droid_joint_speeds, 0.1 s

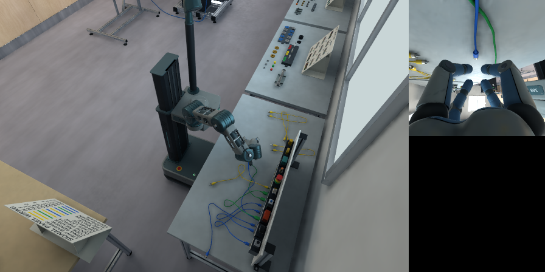R joints 73 -50 55 81 -68 57 -123, 471 -94 71, -23 65 -73, -84 25 49, 33, tips 0 -26 157, 26 0 157, 0 26 157, -26 0 157. Torso joints 579. Base. Camera 587 -1026 1385, -25 54 -81, 91 42 -1

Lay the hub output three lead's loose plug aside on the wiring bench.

[-0.04, 0.04, 0.03, -0.03, 0.00, 0.00, 0.01, 0.79, 0.000, 0.000, 0.000, 0.000, 0.000, 0.000, 0.000, 0.000, 0.000, 0.000, 0.000, 0.000, -0.001, 0.000, 0.000, 0.00]
